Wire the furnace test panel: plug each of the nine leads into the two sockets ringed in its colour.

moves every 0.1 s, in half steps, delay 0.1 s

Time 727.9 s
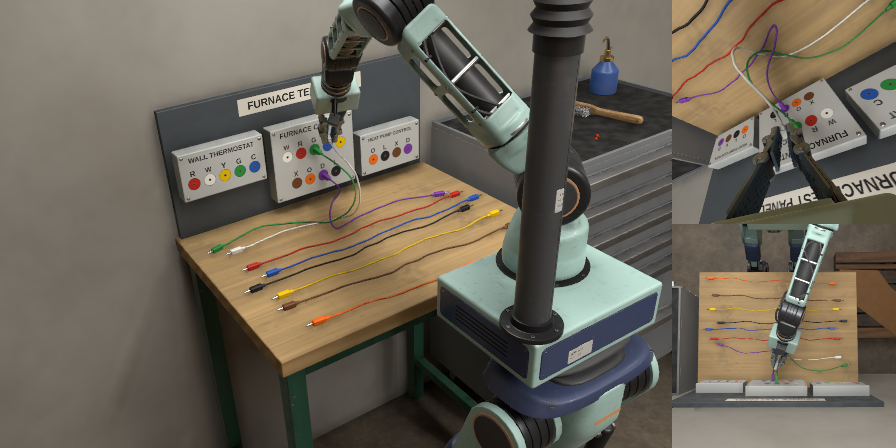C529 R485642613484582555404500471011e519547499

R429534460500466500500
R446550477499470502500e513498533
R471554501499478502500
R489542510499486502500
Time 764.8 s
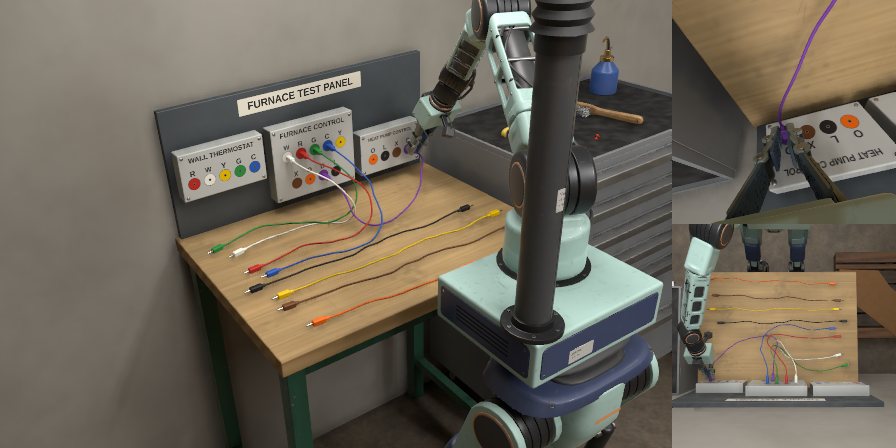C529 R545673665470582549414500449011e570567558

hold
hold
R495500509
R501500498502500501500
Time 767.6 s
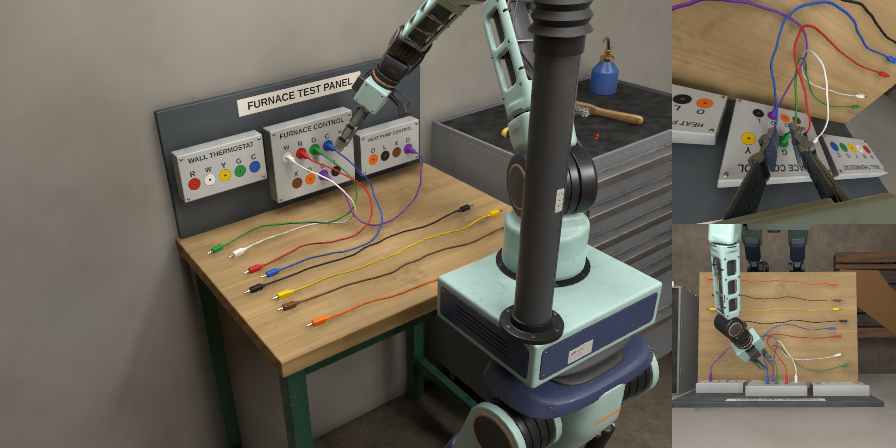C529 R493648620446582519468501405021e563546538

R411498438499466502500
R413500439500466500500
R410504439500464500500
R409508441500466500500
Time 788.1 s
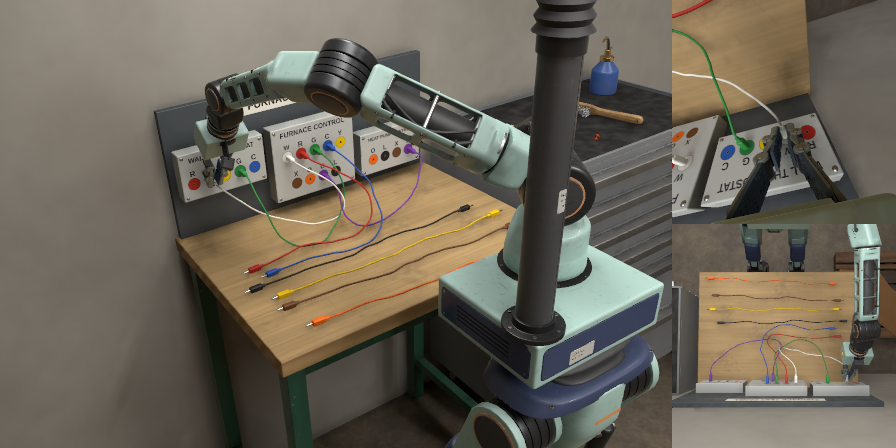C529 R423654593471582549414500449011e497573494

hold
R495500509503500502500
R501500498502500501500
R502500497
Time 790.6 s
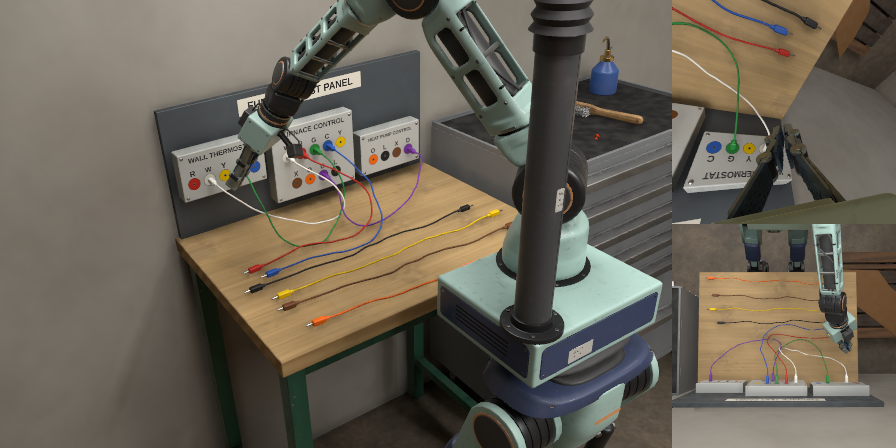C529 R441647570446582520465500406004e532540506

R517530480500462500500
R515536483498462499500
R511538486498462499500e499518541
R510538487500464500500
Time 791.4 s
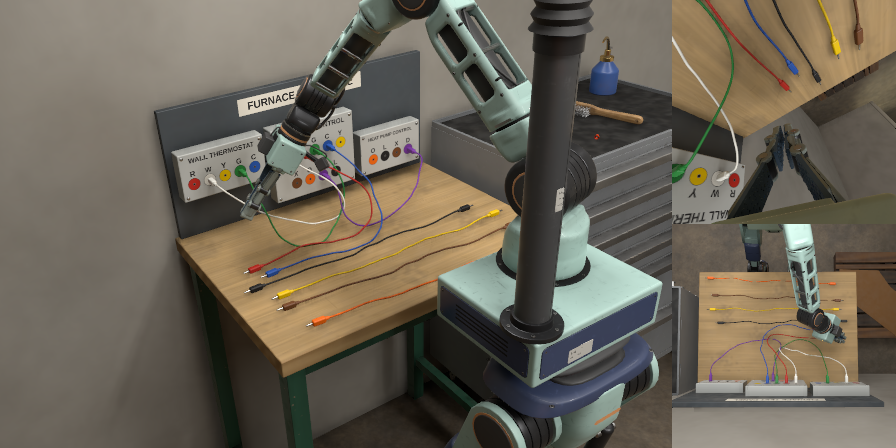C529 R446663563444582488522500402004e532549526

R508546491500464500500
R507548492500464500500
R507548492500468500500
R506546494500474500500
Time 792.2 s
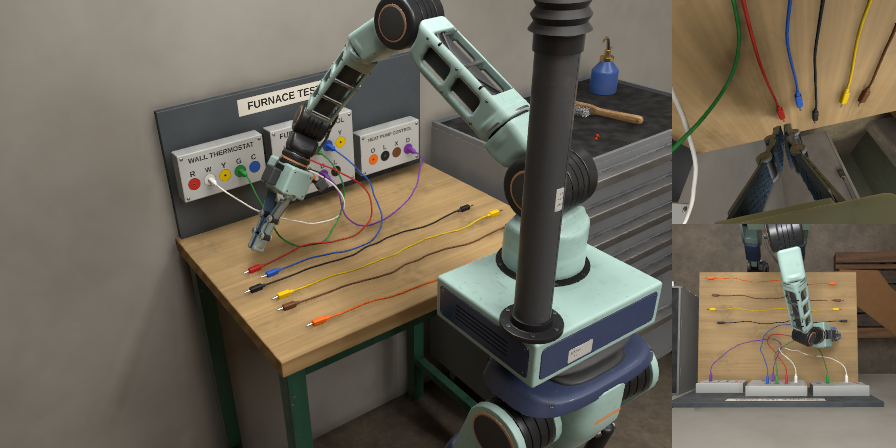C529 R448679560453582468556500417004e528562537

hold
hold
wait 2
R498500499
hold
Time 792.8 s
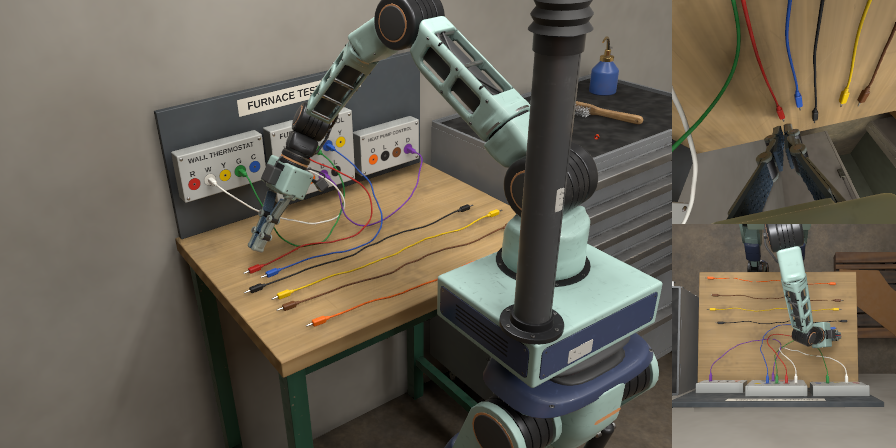C529 R448679560453582468556500417004e528562537

R498498499
hold
hold
R502512501
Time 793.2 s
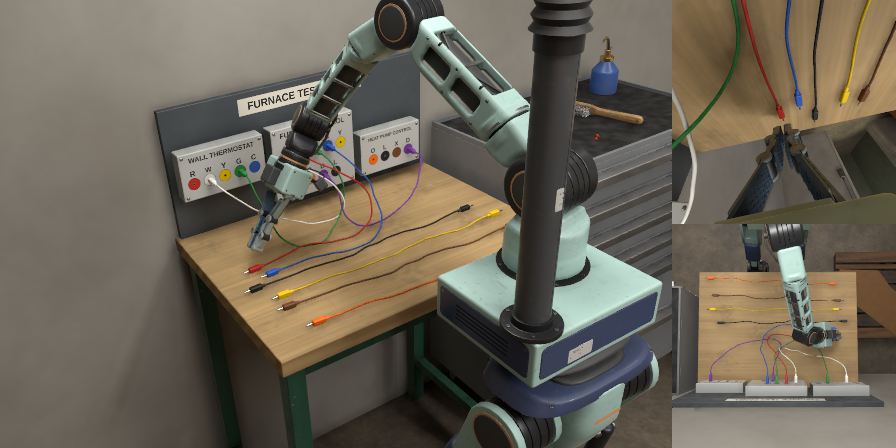C529 R448679560453582468556500417004e528562537

R502524501e491514504
R502530501
R500530500500500500517
R501518503
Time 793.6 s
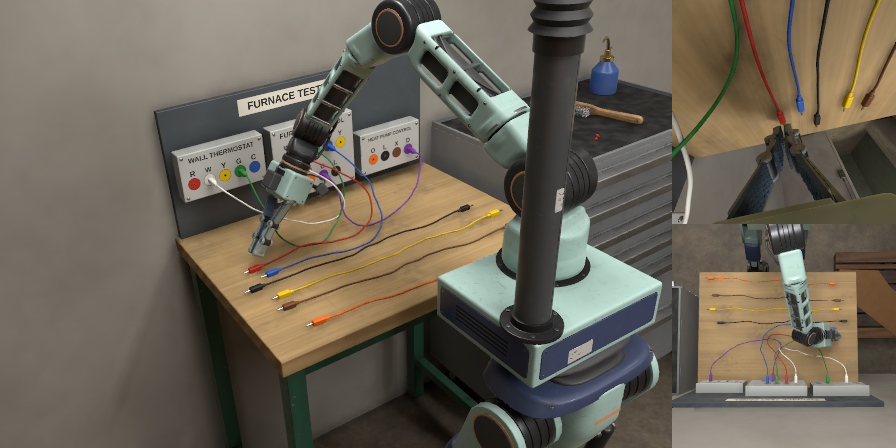C529 R448684560453582467557500418004e526566538

hold
hold
R501502498
R500514500
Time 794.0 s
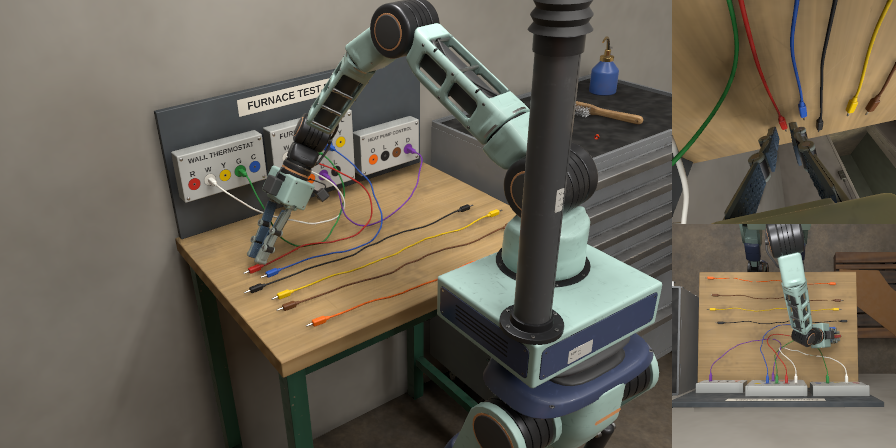C529 R448685560453582468556500417021e526566539

R500526500
R500526500
R500518500
R500510500
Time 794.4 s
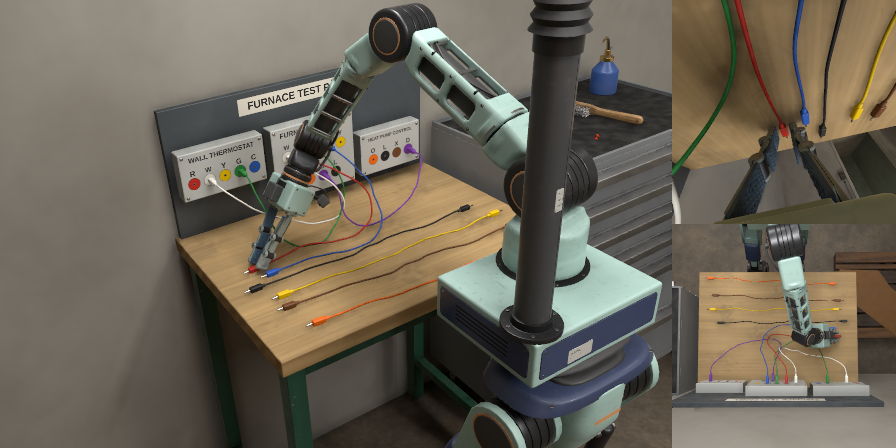C529 R448690560453582467557500418021e525569541

hold
hold
R500506500500500500490
R500506500500500500490
R500506500500500500490
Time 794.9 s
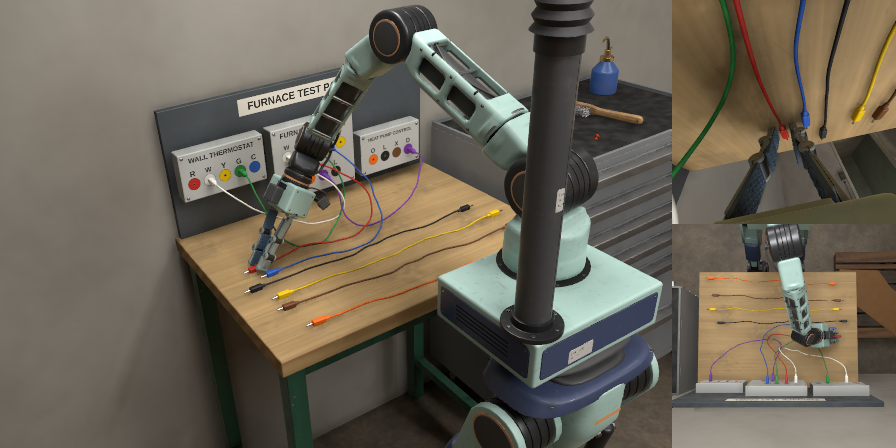C529 R448690560452582467557500418020e525569541

R499506502501500498484
hold
hold
hold
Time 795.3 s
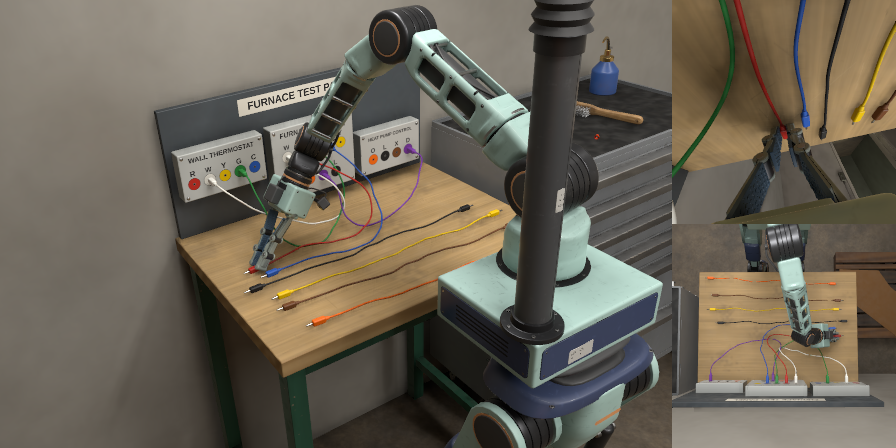C529 R448690560453582467557500418011e525569541

hold
R500492500500504500500
R500468500500506500500
R497444501500514500500
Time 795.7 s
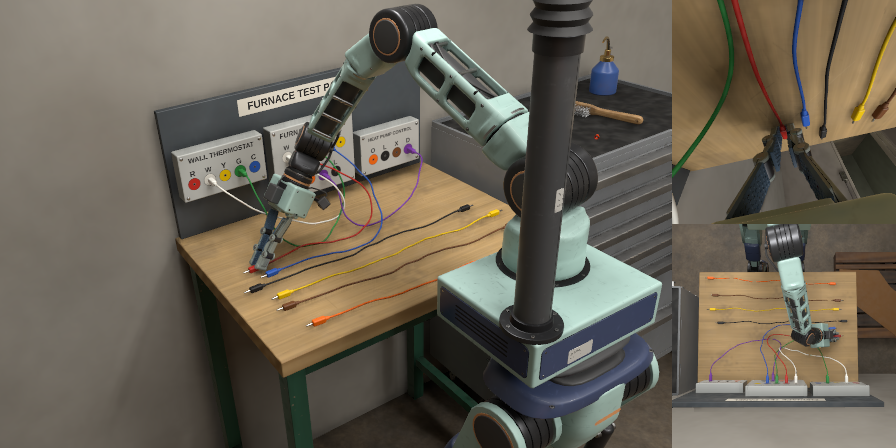C529 R448688560452582469555500416011e526567540

R497438501500526500500
R496444502500534500500
R495444504498536499500
R495448504498536499500e512452453
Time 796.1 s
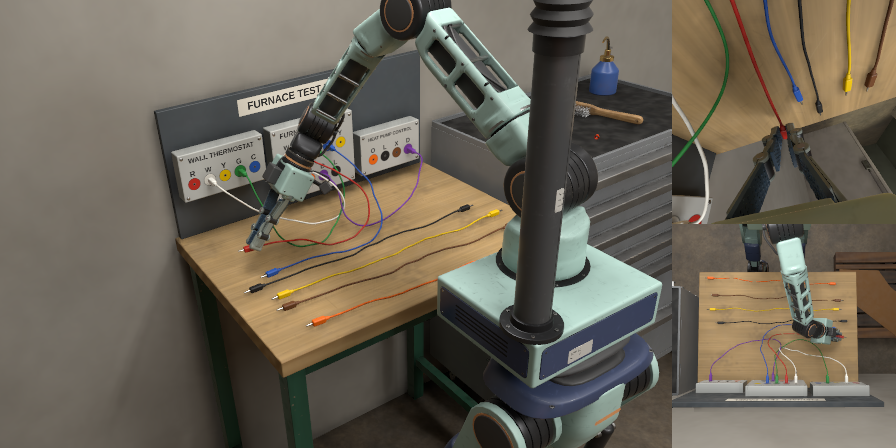C529 R447674561446582480534500406011e531555532

R493450503500536500500
R493452503500534500500
R494454506500536500500
R492454505500536500500
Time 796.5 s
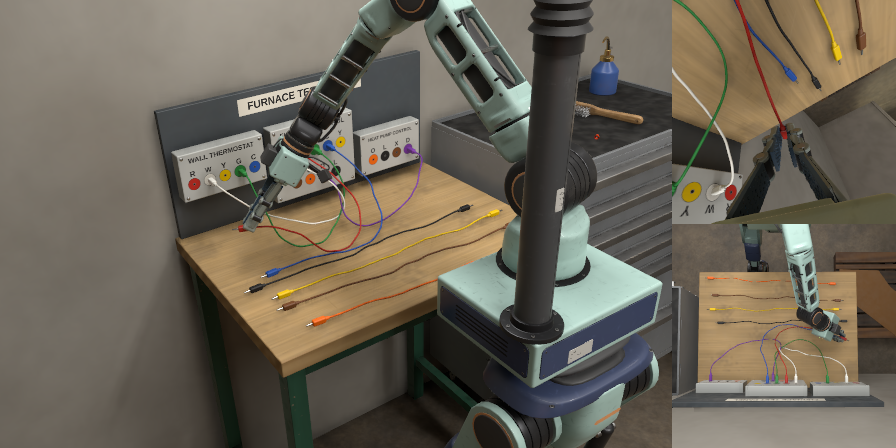C529 R446664562443582496507500400011e534546522

R491456507501536498500
R489458507501534498500
R486460508500536500500
R483462509500536500500
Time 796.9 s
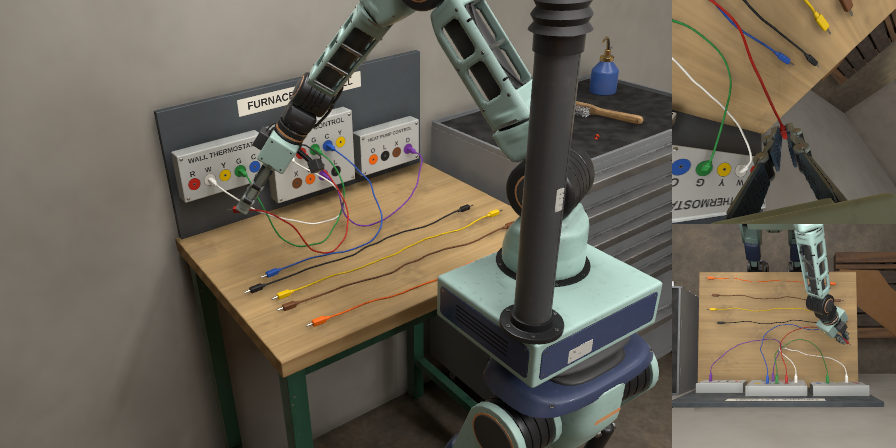C529 R444654563444582512479500402011e534540510

R478464510500536500500
R471470510500536500500
R463480511498538499500
R460492513500538500500
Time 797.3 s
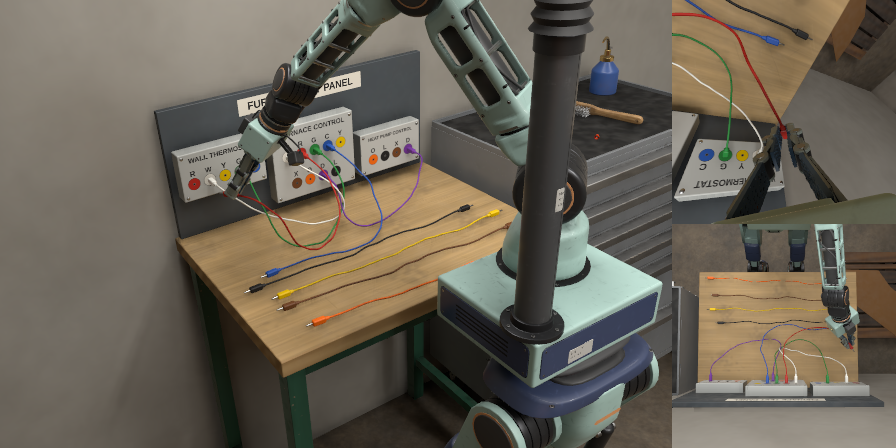C529 R438647566449582526453499412011e526541497

R456500516501536498500
R455508517500536500500
R455514517502538501500
R459520522502538501500
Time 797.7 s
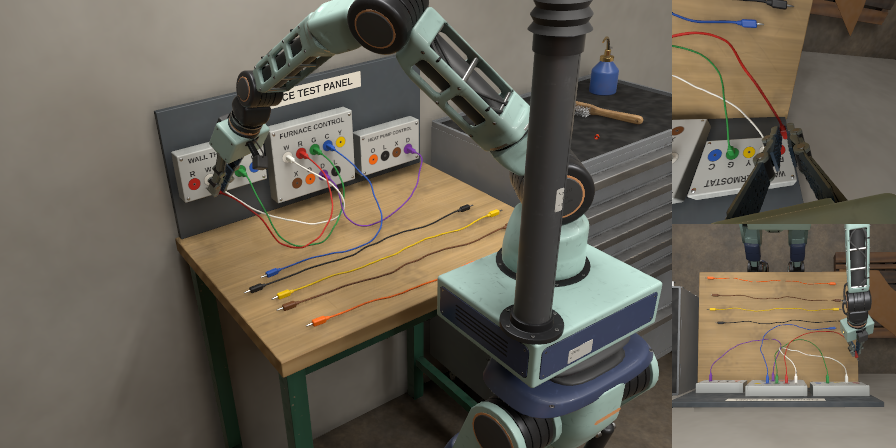C529 R428649569459583539431500428011e511552485

R466528529502536501500
R476528537502532501500e443578478
R477518538502526501500
R484506527499516502500
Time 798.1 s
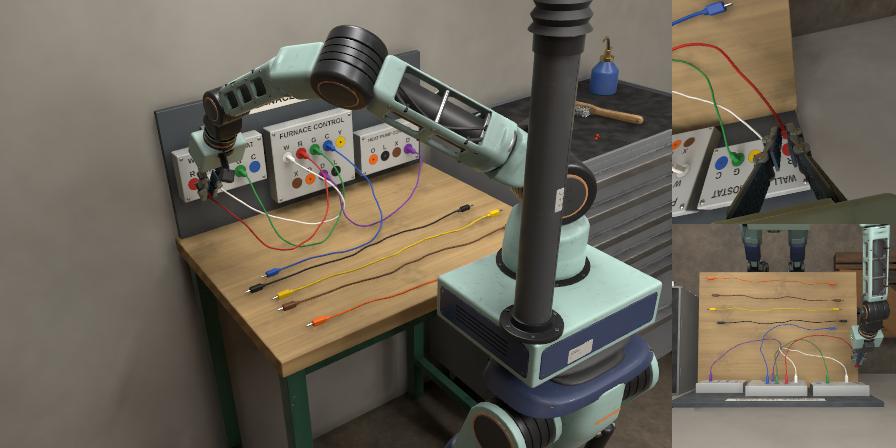C529 R421654577470582548416501446011e498569480

R495502513
R500500504
R500498500502500501500
R500500500
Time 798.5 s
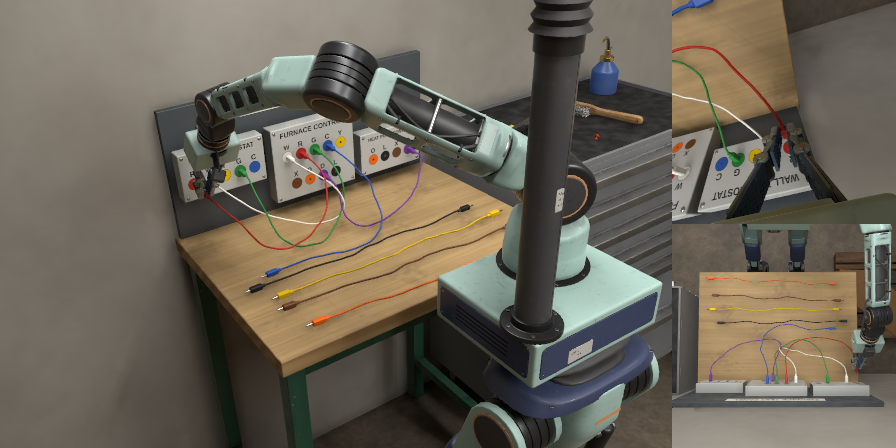C529 R420654578470582549414500449011e497571481

hold
R499500506
R492500516
R487500522
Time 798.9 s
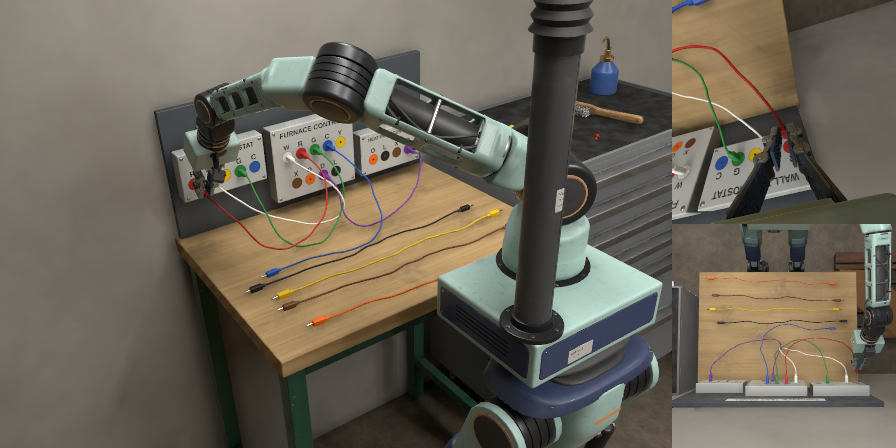C529 R420654580471582549414500449011e497572482

R487500522
R488500521
R491500515
R493500512
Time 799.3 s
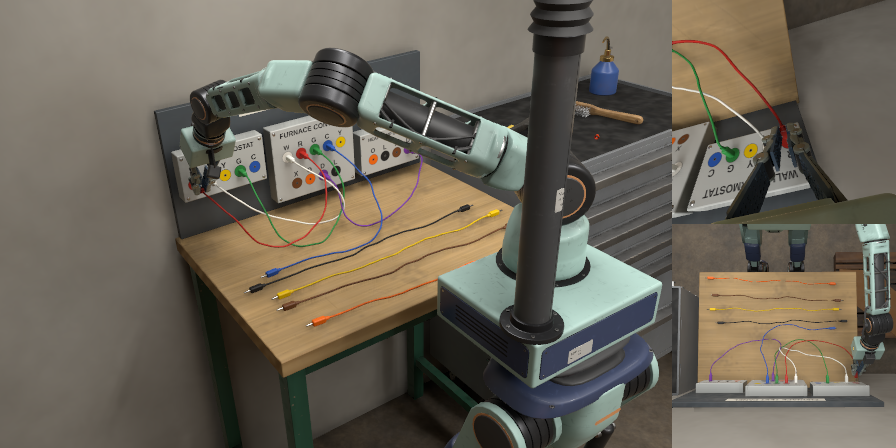C529 R417654584471582549414500449011e495575487

R492500509
R493500508
hold
hold
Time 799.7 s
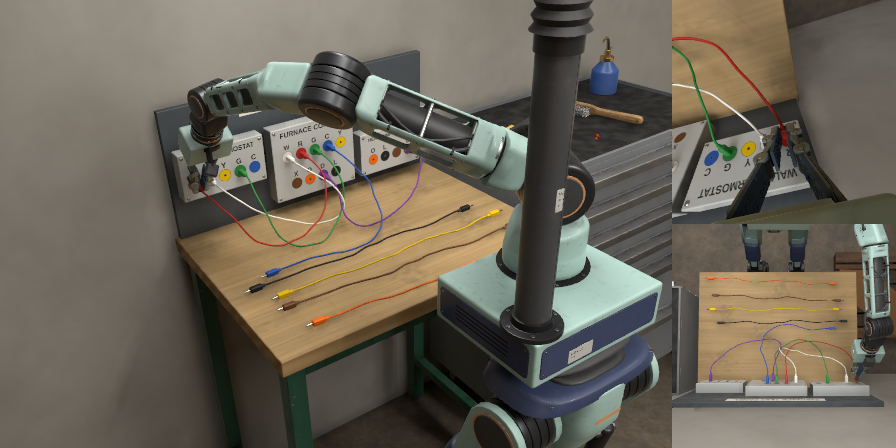C529 R416654586471582549414500449011e495576488

R495500509
R491500515502500501500
R487500522503500502500
R486500524
hold
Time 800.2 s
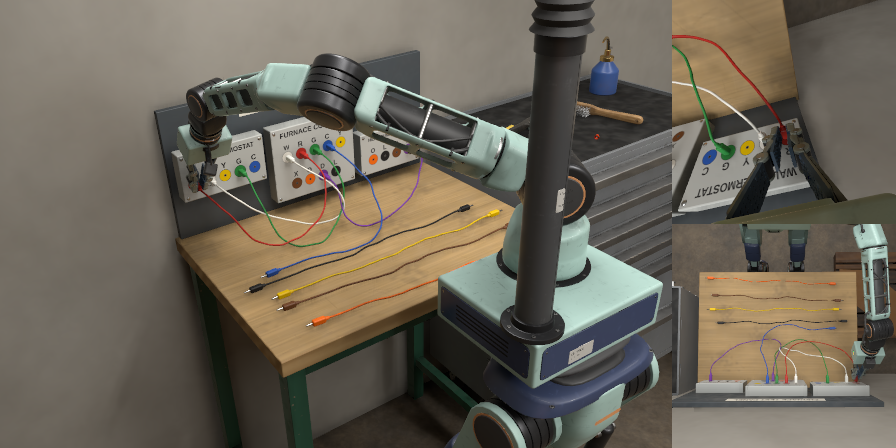C529 R415654588471582549414500449011e494578491

R490500517504500505500
hold
hold
R496500507503500502500
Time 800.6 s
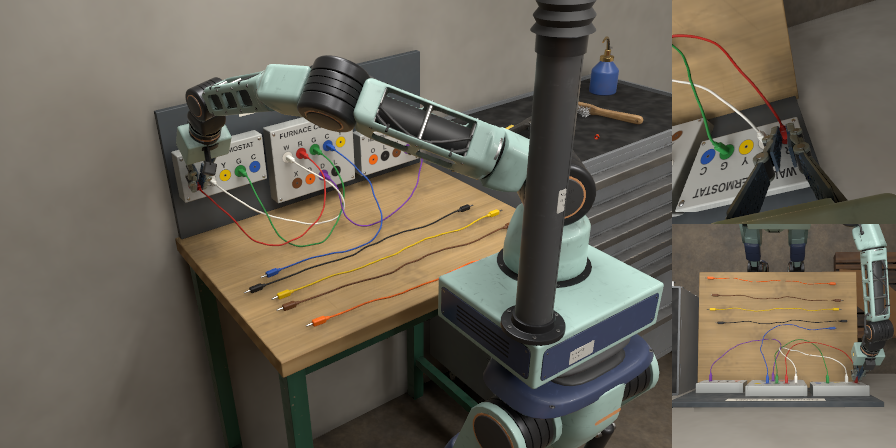C529 R415654588471582549414500449011e494578491

R501500498502500501500
R502500497
R502500497
hold
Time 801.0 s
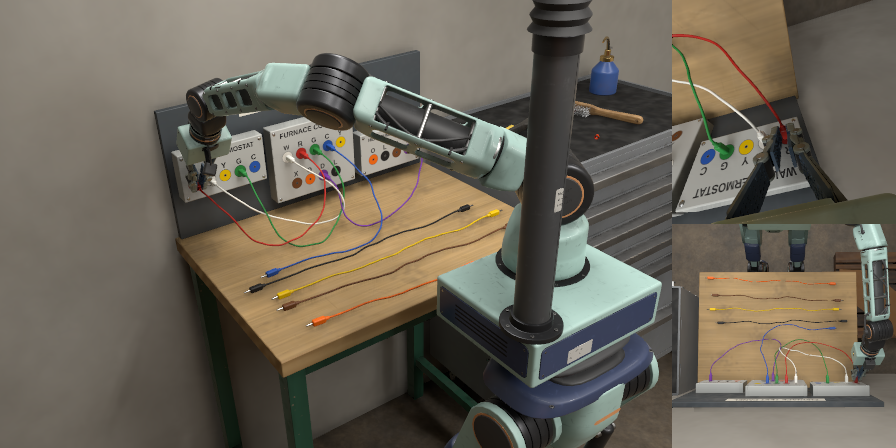C529 R415654588471582550414500449011e494577490

hold
R502500497498500499510
hold
hold
hold
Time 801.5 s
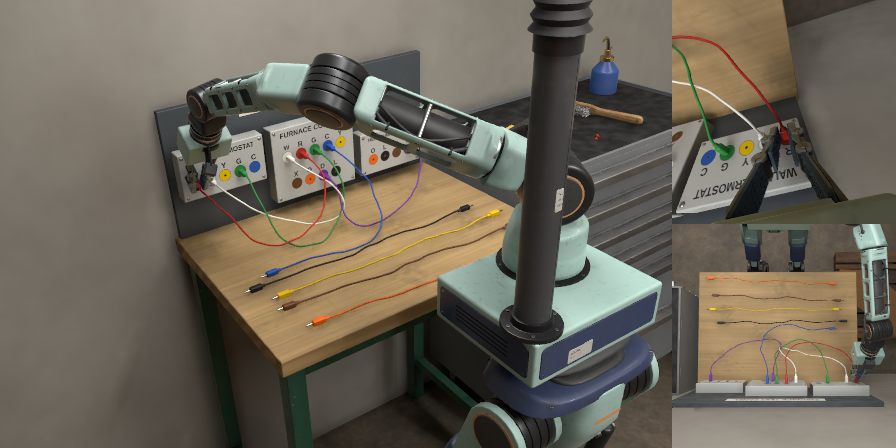C529 R415654587471582549414500449021e494577490

R505488491
R516466477
R525456466500492500500
R534466462500476500500e541430478
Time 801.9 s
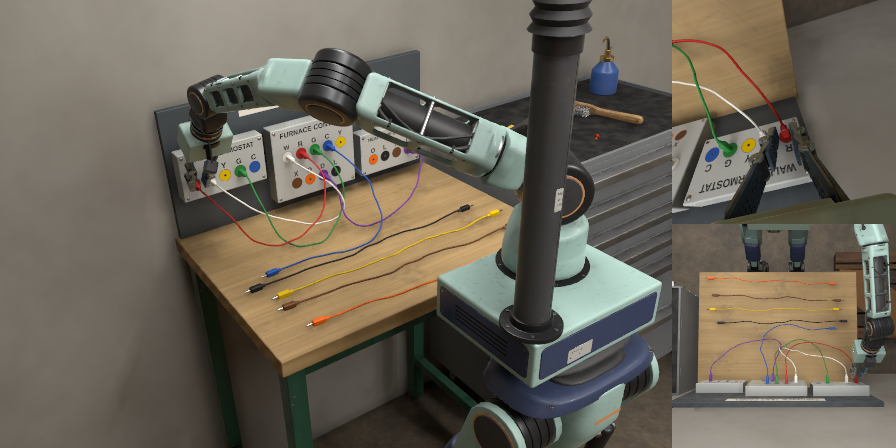C529 R417649584470582549414500448021e498570486

R538484464500466500486e551422496
R540500468500464500500
R541510471498464499500
R540514475498464499500
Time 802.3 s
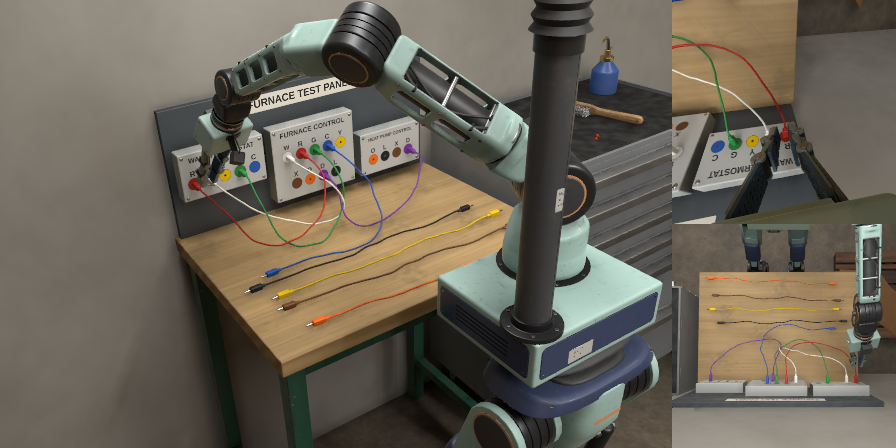C529 R426647576459582540430500429005e511553489

R538512476500464500500
R536514475500464500500
R538514476498462499500
R536514479498462499500
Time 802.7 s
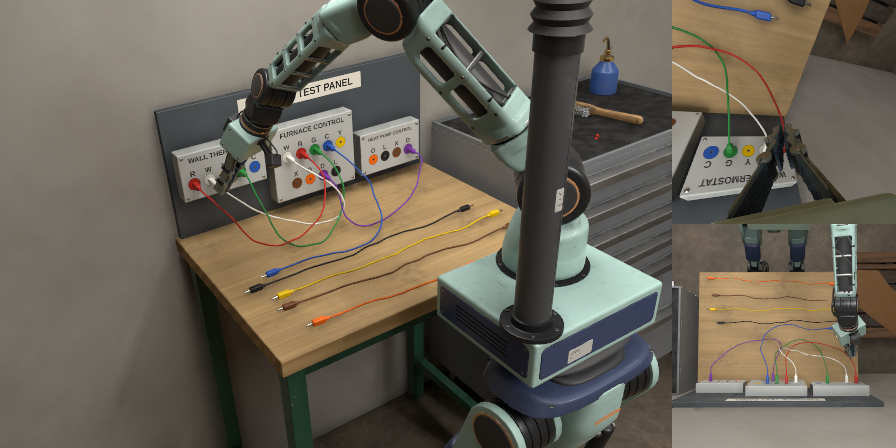C529 R435650570449582528452500412004e524544501

R534516478500462500500
R534518478500462500500
R533518480498464499500
R533520480498464499500e520502533
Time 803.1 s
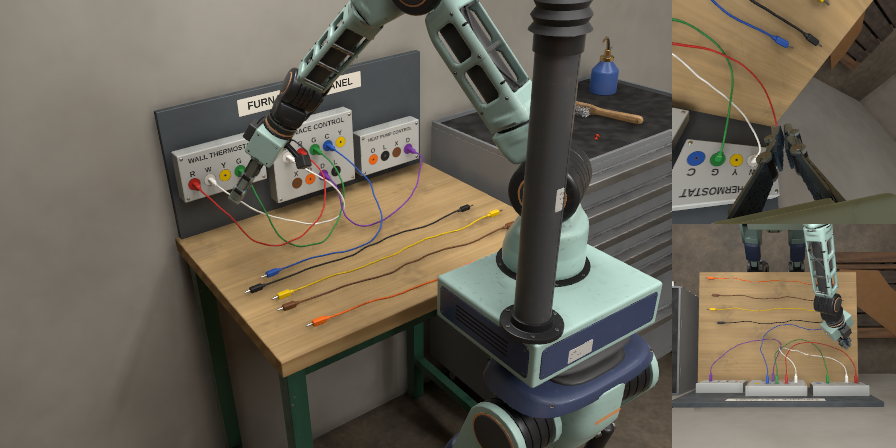C529 R442653566444582513478500402004e534541512

R531526479500462500500
R530530481500462500500
R529532482500462500500
R526534483500462500500
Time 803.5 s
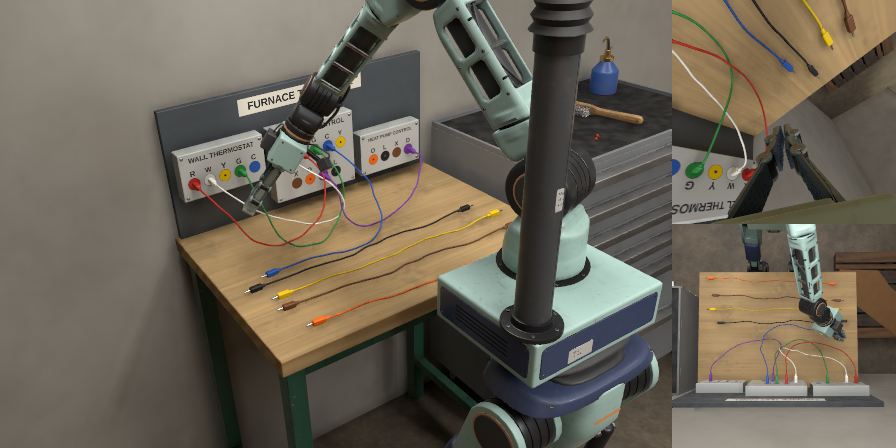C529 R449659561442582496506500400004e537543520

R525538482500464500500
R524540484500464500500
R523544486499464497500
R522550487499462497500
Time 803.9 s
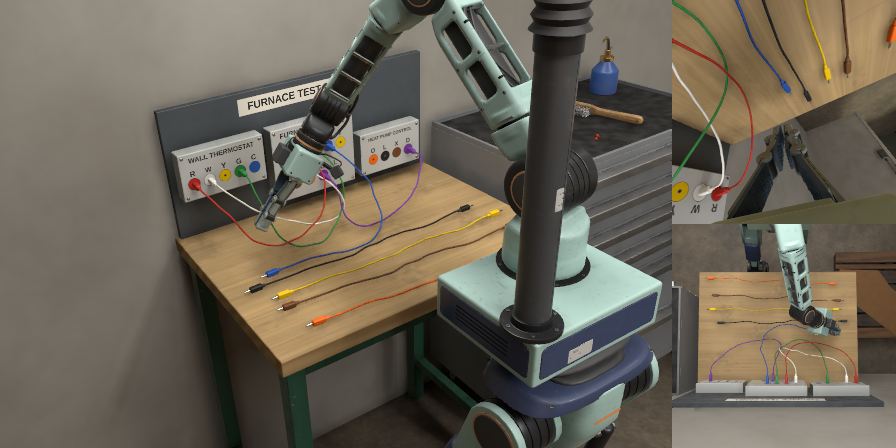C529 R455668557446582481534500406004e536549528

R516548489500468500500
R515546490500476500500
R509534493500484500500
R504516498
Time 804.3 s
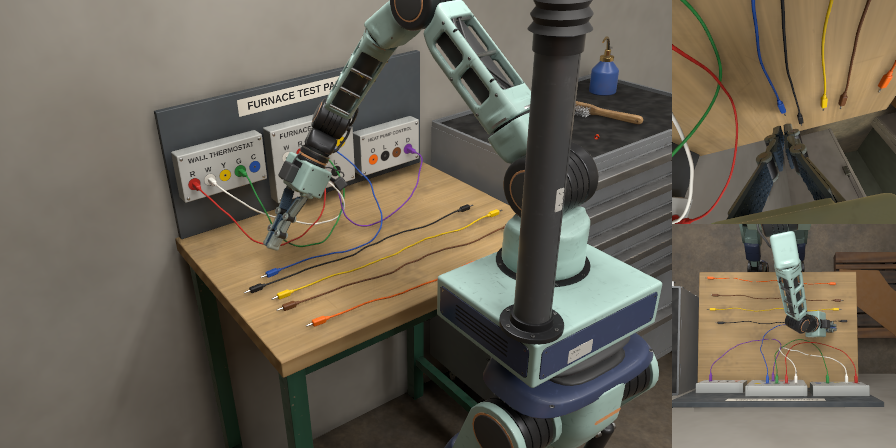C529 R458678555452582469554500416004e533556535

hold
R500498500500500500500
hold
hold
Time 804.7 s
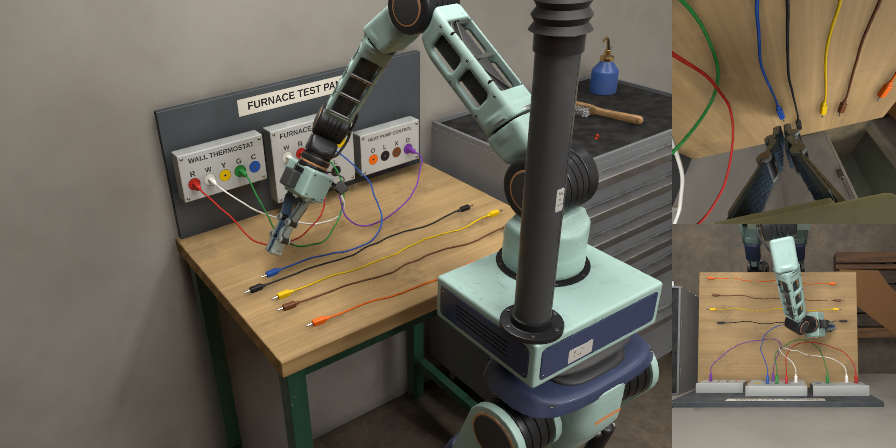C529 R458679555452582468555500417004e533556535

R500512500
R500524500
R500530500
R498528499500498500517e489516507
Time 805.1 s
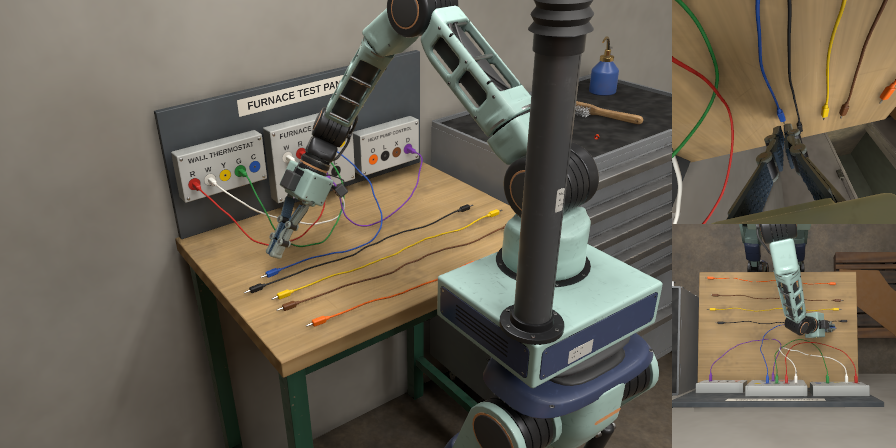C529 R458682555452582468555500417004e533559537

R500518500
hold
hold
R500502500
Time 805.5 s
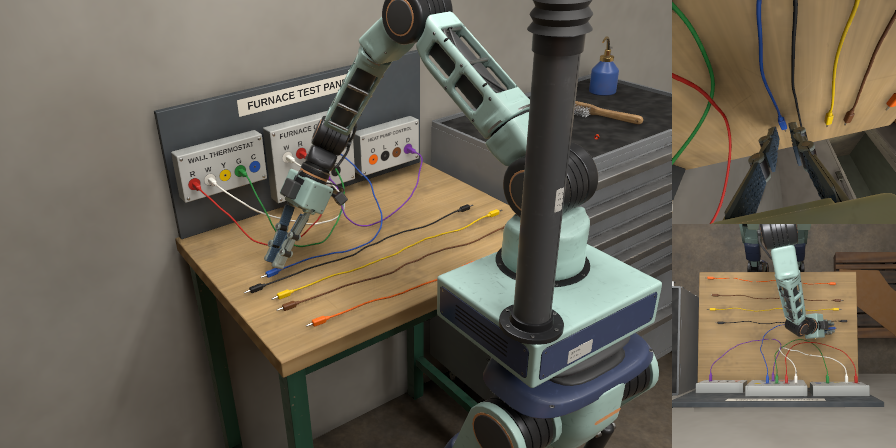C529 R458685555453582468556500417021e531560538

R500514500
R500524500
R500526500
R498520499
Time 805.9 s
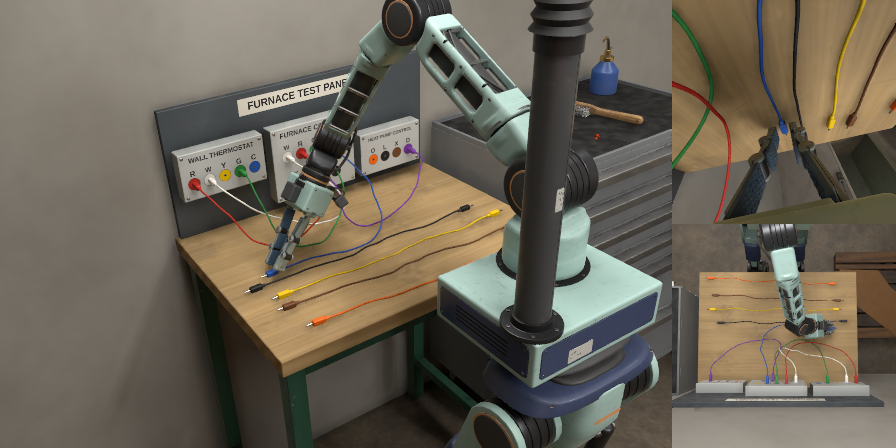C529 R458689555453582468556500417021e530563540

hold
hold
hold
R500506500500500500490
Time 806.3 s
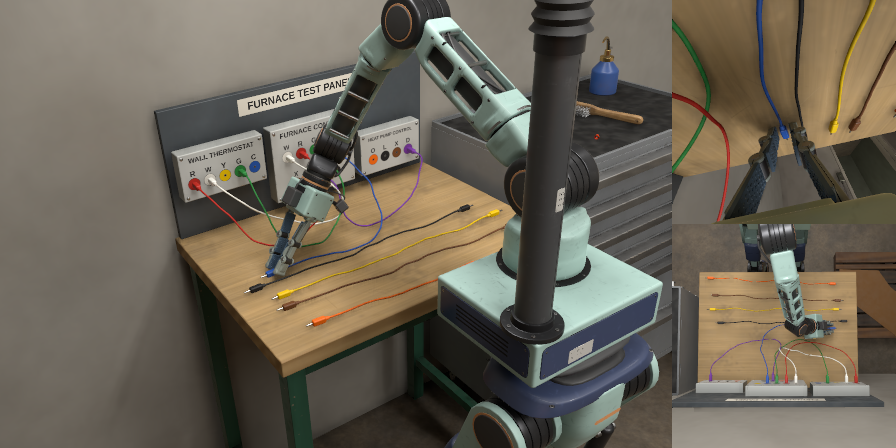C529 R458690555452582468556500417021e530563540

R500506500500500500490
R500506500500500500490
R500506500501500498486
hold
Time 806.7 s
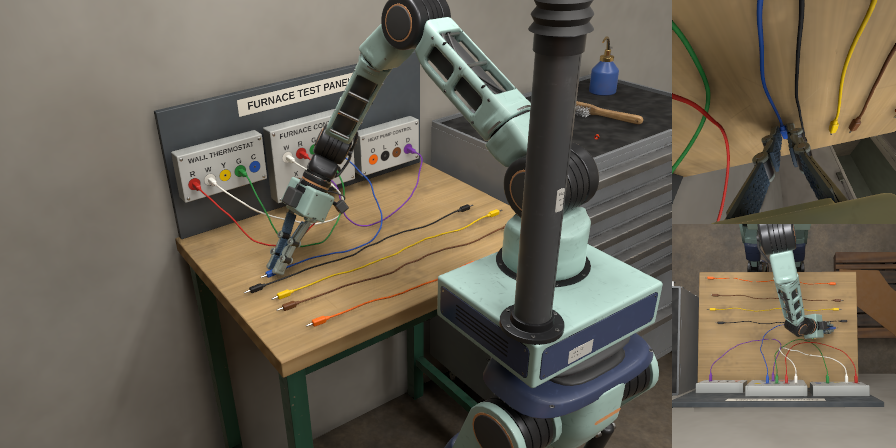C529 R458690555452582468556500417012e530564540

hold
hold
hold
R500492500500502500500
R500468500500506500500
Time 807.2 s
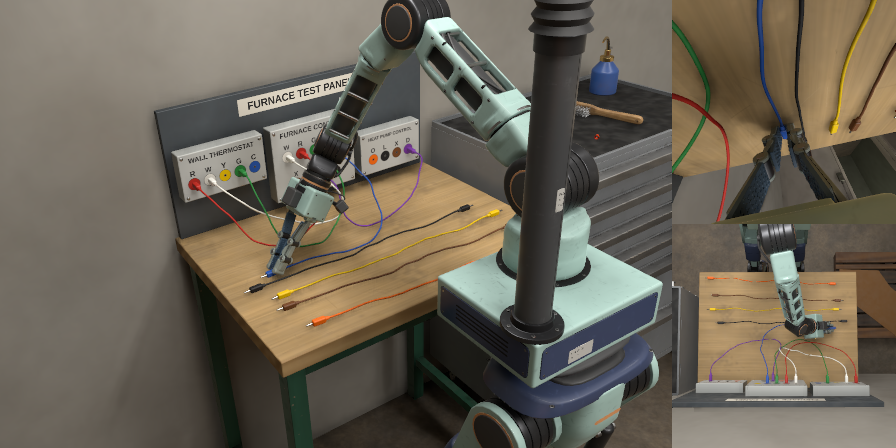C529 R458690555452582468556500417011e531563540

R501444503500516500500
R500434504500526500500
R499438506500532500500
R499440509498536499500e521448450
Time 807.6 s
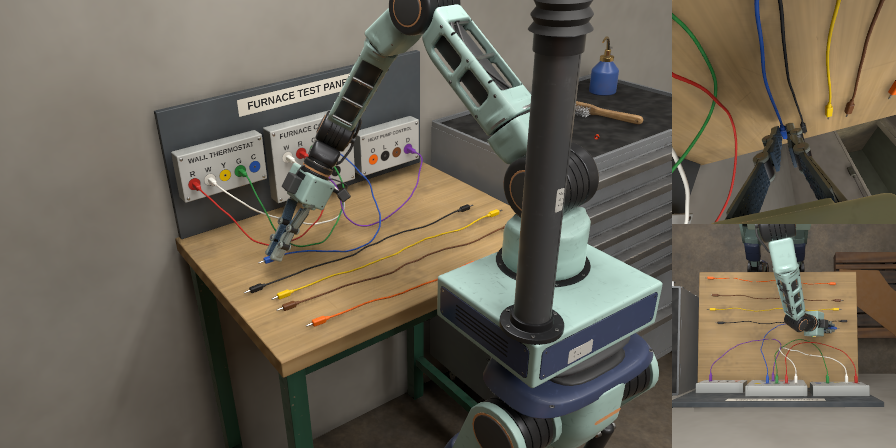C529 R458678556448582476543500410011e536552533

R499442509498536499500
R498446508500534500500
R498448511500536500500
R497450512500536500500
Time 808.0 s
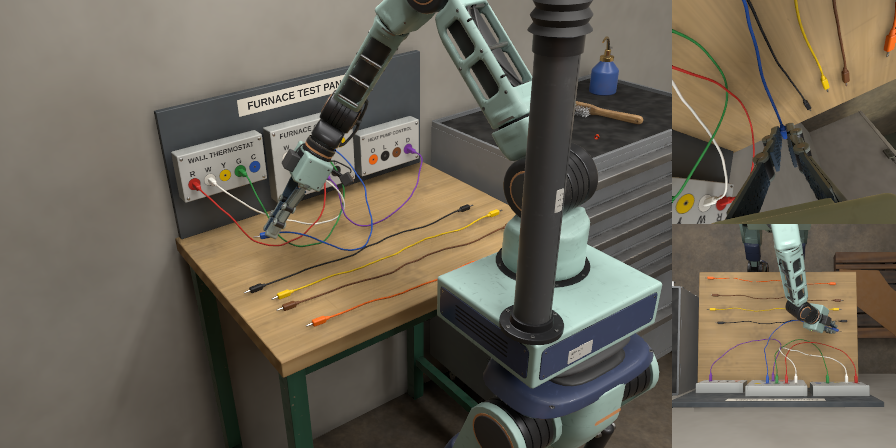C529 R458666558443582491516500401011e541543522

R498450515500536500500
R499452518500536500500
R498458522501534498500
R498460527501534498500
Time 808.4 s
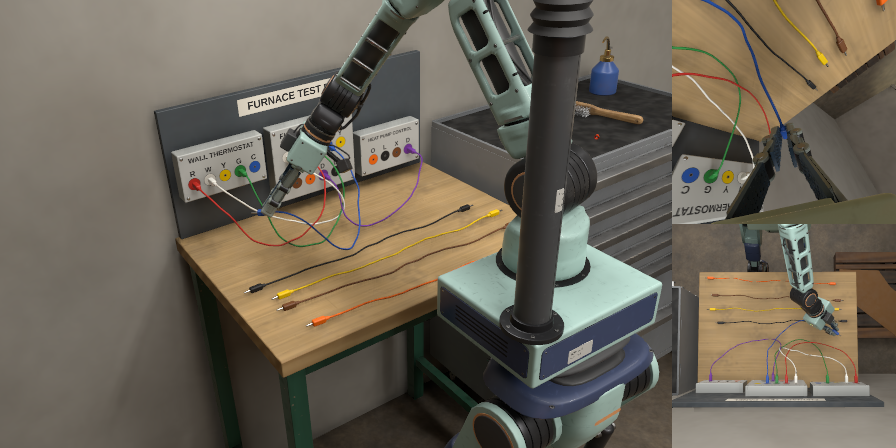C529 R458655561443582507488500401011e543537512

R499464532500536500500
R500470539500536500500
R500480547500536500500
R501490549500536500500
